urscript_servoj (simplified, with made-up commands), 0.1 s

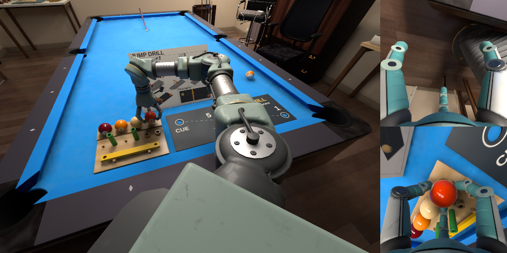R joints 81 63 -86 90 -127 103 36, 494 -434 55, 0 0 -100, -74 67 0, 52, tips 0 -34 146, 29 16 146, -30 18 146. L joints 117 52 -101 122 -106 110 -57, 396 238 225, 0 0 -100, 0 -100 0, 142, tips 0 82 147, 71 -41 147, -71 -41 147. Torso joints 286. Base. Head -60 47. Camera 65 -70 555, 34 -59 -73, -87 -50 0
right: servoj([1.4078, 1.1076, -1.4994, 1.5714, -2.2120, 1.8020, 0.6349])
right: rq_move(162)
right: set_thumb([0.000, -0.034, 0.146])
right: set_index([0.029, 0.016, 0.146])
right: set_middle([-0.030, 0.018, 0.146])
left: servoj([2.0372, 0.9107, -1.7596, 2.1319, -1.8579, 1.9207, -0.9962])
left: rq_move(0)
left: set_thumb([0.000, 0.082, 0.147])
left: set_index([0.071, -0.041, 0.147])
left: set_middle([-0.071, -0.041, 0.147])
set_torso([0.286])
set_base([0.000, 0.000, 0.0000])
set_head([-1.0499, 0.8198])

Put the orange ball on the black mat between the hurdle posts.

right: servoj([1.5114, 1.1458, -1.5069, 1.6060, -2.2196, 1.9212, 0.5897])
right: rq_move(188)
right: set_thumb([0.000, -0.023, 0.143])
right: set_index([0.016, 0.009, 0.142])
right: set_middle([-0.016, 0.009, 0.142])
left: servoj([2.0375, 0.9112, -1.7594, 2.1331, -1.8579, 1.9207, -0.9955])
set_base([0.000, 0.000, 0.0001])
